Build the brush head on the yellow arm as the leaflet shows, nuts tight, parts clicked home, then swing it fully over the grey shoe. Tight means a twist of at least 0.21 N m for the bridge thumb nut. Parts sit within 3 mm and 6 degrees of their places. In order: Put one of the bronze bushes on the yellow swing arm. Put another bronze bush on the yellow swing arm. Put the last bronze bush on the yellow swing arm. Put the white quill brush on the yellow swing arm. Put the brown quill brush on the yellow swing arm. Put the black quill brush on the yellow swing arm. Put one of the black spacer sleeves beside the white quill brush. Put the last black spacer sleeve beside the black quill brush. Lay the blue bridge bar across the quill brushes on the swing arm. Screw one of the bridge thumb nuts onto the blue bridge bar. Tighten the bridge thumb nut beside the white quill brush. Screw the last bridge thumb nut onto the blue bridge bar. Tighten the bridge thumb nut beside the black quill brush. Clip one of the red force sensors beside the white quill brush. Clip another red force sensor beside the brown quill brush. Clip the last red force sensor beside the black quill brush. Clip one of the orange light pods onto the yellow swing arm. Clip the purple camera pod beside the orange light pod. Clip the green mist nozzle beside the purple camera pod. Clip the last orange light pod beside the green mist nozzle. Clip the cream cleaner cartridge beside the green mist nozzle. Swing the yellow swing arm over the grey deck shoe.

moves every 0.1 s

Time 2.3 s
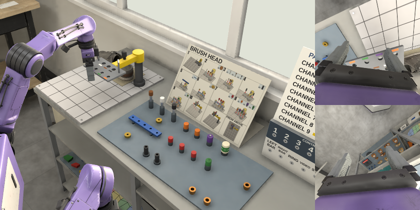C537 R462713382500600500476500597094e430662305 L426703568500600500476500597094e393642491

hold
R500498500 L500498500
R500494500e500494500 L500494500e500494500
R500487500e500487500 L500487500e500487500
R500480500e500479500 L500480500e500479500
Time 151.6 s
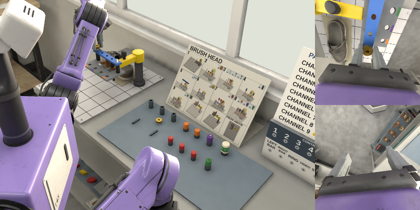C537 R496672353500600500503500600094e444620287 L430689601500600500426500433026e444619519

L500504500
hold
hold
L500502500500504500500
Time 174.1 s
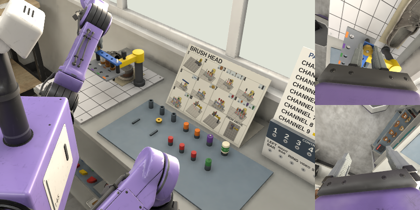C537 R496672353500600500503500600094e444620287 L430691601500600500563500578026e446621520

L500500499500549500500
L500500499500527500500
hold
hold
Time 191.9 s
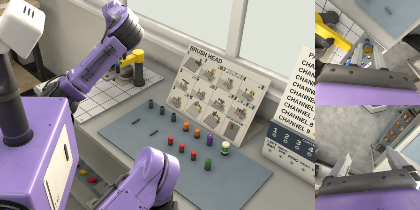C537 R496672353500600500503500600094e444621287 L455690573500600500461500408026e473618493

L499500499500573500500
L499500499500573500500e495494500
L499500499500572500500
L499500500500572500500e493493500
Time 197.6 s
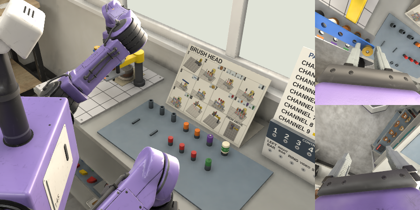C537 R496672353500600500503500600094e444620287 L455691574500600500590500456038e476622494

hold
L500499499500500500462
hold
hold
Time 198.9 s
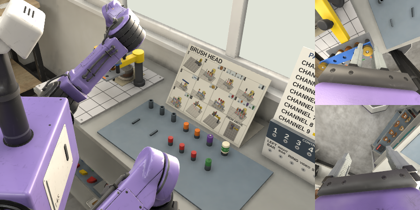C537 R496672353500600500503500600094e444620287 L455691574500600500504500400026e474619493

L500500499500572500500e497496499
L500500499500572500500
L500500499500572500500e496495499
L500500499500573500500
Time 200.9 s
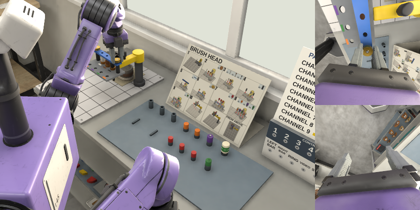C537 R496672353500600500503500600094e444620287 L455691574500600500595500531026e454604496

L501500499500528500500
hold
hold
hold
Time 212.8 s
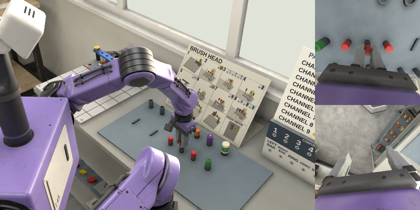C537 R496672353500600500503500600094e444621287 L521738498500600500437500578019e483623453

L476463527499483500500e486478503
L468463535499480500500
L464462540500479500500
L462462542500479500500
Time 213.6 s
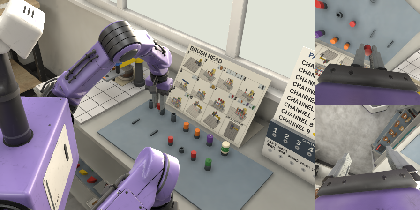C537 R496672353500600500503500600094e444621287 L498711525501600500408501540019e472608460

L461464545500480501500e490491517
L460464545500479501500e490491520
L460465545500479500500e490492522
L460465544501479500500
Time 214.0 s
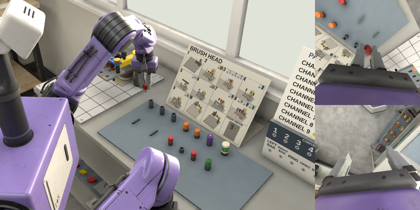C537 R496672353500600500503500600094e444621287 L484699540500600499401501516019e468605467

L460465544501479500500
L460465544500480501500
L460466545500480501500
L460467546500480501500
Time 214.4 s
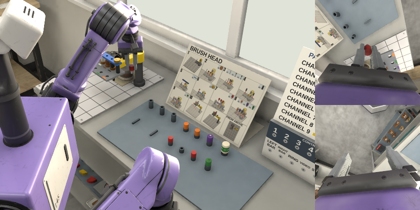C537 R496672353500600500503500600094e444621287 L470686556500600500400500491019e464603477

L459470546500479500500
L458473547501479500500e486503537
L456479548501479500500e485507541
L455485549501480501500e483511544
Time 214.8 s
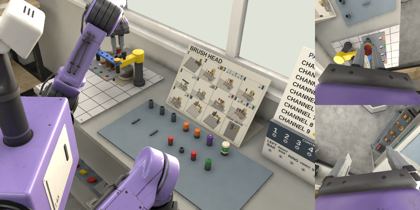C537 R496672353500600500503500600094e444620287 L455676572501600500406500465019e458604491

L456496550500480500500e479515547
L458506548500480500500
L464517541501480500500
L473524530501481500500
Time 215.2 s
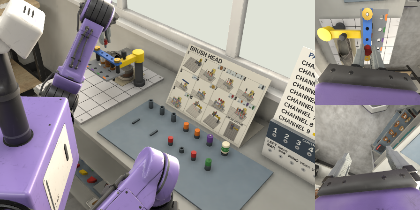C537 R496672353500600500503500600094e444621287 L440677589500600499418500443019e451610507

L485525517501485500500
L494521507501490500500
L500512502
L501505500
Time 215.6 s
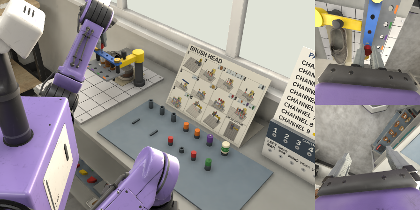C537 R496672353500600500503500600094e444620287 L436684594500600500427500432019e450614512

hold
L500500500500500500500
L500500500
hold
L500502499
L500503499
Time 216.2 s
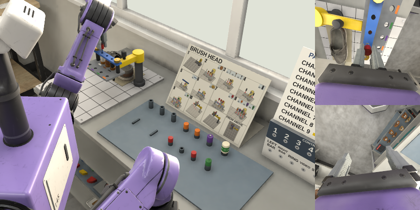C537 R496672353500600500503500600094e444620287 L436685594500600500427500432019e450614512

L500505500
L500505500
L500506500
L500506500
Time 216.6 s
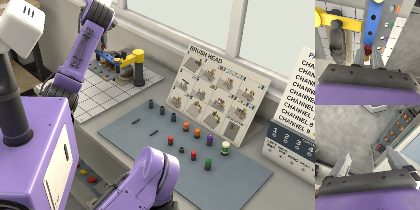C537 R496672353500600500503500600094e444620287 L436687594500600500427500432019e450614513

L500507500
L500507500
L500507499
L500506500
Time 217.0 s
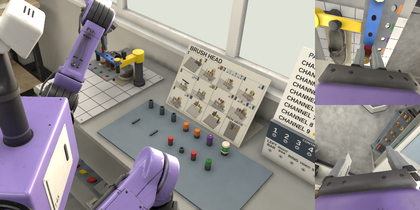C537 R496672353500600500503500600094e444620287 L436689594500600500427500432019e450615513

L500506500
L500506500
L500507500
L500509500
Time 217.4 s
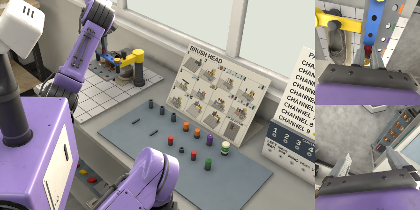C537 R496672353500600500503500600094e444620287 L436690594500600501427501432019e451615513

L500511500
L500514500
L500515500
L500502502500500500500
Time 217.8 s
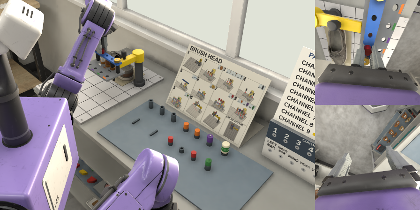C537 R496672352500600500503500600094e444620287 L436690594500600501427501432019e451616513

L500502501499500500500
hold
hold
hold
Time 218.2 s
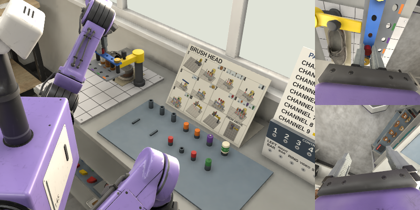C537 R496672353500600500503500600094e444621287 L436690594500600501427500432019e451615513

hold
L500499500
L500497500
hold
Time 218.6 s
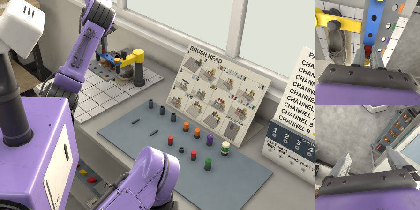C537 R496672353500600500503500600094e444620287 L436690594500600500427500432019e451615513

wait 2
L500498500
L500499500499500500513
L500500500
L500500499
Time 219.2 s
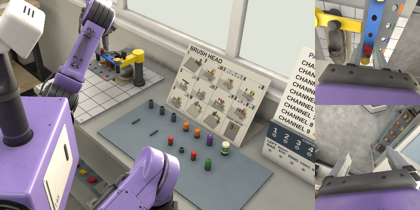C537 R496672353500600500503500600094e444620287 L436690594500600500427500432032e450615513

L500492499
L502481498500500500509
L508473491
L516472481
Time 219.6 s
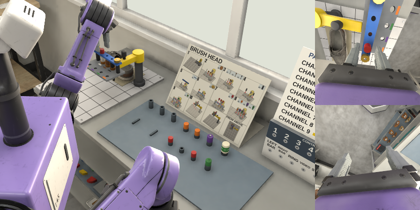C537 R496672353500600500503500600094e444620287 L437685593500600500427500432041e450613511

L526479469
L535488459500500500500
L540498453e528486455
L542505451e528491454
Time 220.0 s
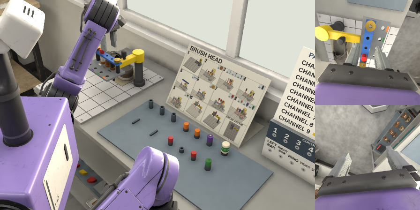C537 R496672353500600500503500600094e444620287 L448680580500600501427500432041e457607498

L541514452e526496457
L540521454e523499460
L538528456e521502464
L536532458e520505467
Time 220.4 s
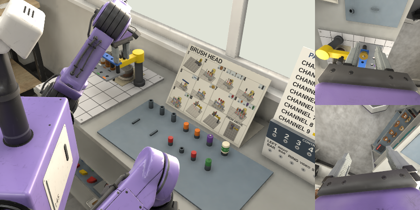C537 R496672353500600500503500600094e444620287 L462686564500600501427500432041e466606483

L535535459
L535537459
L535537460
L534537460
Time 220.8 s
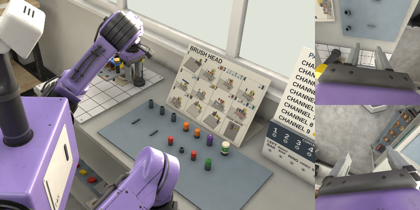C537 R496672353500600500503500600094e444620287 L473697551500600500427500432041e472609473

L534537460
L534537460e515513476
L534537461e515515476
L534537461
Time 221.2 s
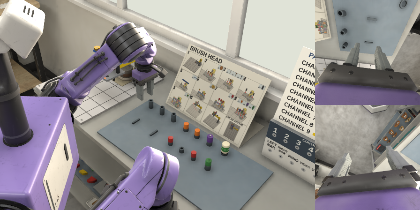C537 R496672353500600500503500600094e444620287 L487712535499600500427500432041e477613464

L533537461
L533536462
L529533465
L526528470
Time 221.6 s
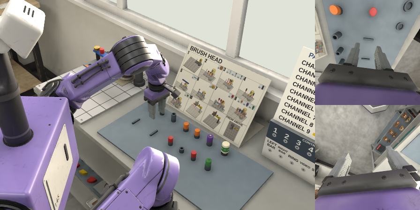C537 R496672353500600500503500600094e444620287 L499725522499600500427500432041e481619458

L519521477e506512488
L514515484
L508508491
hold
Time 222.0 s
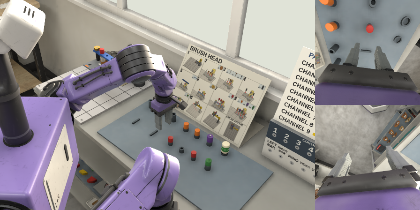C537 R496672353500600500503500600094e444621287 L504731516500600500427500432041e483623454

hold
hold
L506507493
L513514487
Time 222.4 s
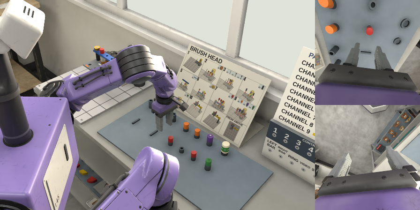C537 R496672353500600500503500600094e444620287 L505733514500600500427500432041e483623454

L518523481
L519527481
L513527486
L507522493e508514500
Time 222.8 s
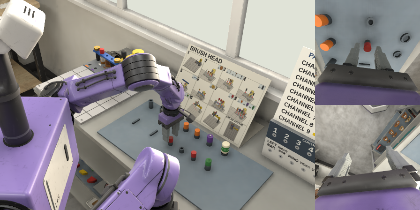C537 R496672353500600500503500600094e444621287 L511742508499600500427500432041e486628453

L501513499
L500506500
hold
hold
L500500500500500500460
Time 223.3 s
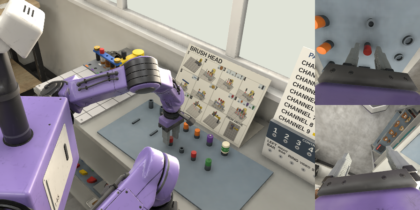C537 R496672353500600500503500600094e444620287 L511744508500600500427500432041e488631453

hold
hold
hold
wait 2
L500489500
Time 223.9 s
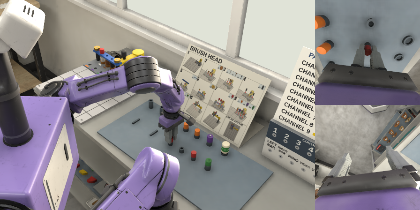C537 R496672353500600500503500600094e444620287 L511744508500600500427500432019e488631453

L499476501e490482498
L494464506e485472501
L487458513
L479456523500500500500
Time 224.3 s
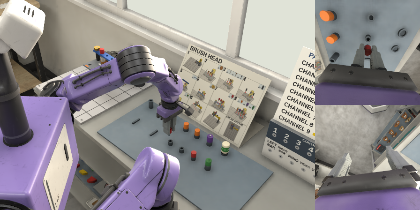C537 R496672353500600500503500600094e444620287 L509732511500600500427500432019e483623453

L473456531
L469458536
L467459538
L465461539e486483515
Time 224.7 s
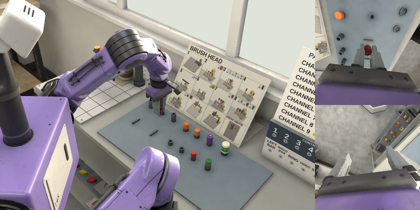C537 R496672353500600500503500600094e444620287 L498717523501600500427500432019e477613458

L465461539e487486516
L465462540e488487518
L465462540e487487521
L464464541e487488523
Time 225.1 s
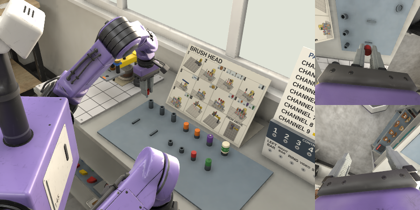C537 R496672353500600500503500600094e444620287 L486703537500600500427500432019e472608464

L464464541e486489524
L464464541e485490525
L464464541e486492526
L464464541501501500500e489496526
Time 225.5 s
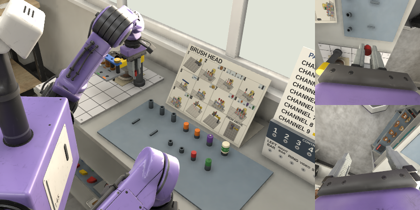C537 R496672353500600500503500600094e444620287 L473690552500600500427500432019e467604473

L464464541
L464467542
L463470543500500501500
L461475545
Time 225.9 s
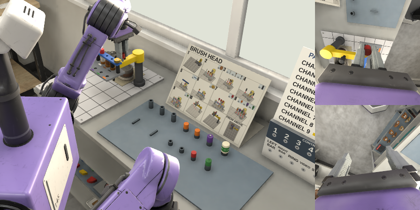C537 R496672353500600500503500600094e444620287 L460678567500600500426500433019e461603484

L459480546
L459491546
L462502543e481512541
L470515534e488515534
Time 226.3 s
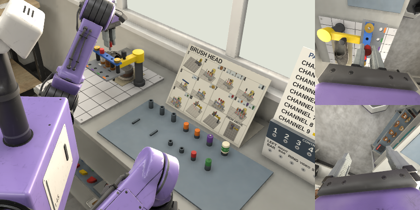C537 R496672353500600500503500600094e444620287 L446676582500600499426499433019e453605499

L480523523e495514525
L491524512
L497519504
L500512500
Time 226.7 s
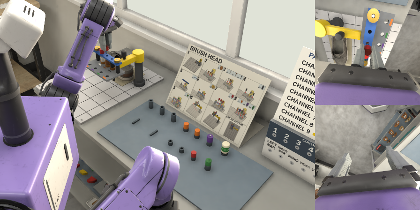C537 R496672353500600500503500600094e444620287 L442683587500600500426500433019e452609506

hold
hold
L500500500
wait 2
L500501500
